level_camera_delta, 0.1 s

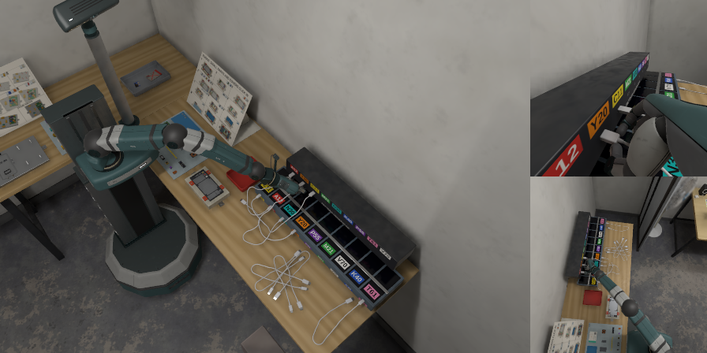R 107 1586 1050, 50 74 45, 67 0 -74, 6, tips 15 32 107, 18 60 109, 7 45 63. Base. Camera 1703, -2 82 57, 100 3 0

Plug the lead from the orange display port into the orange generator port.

R499500499500500500506t501495501i500504500m500500500
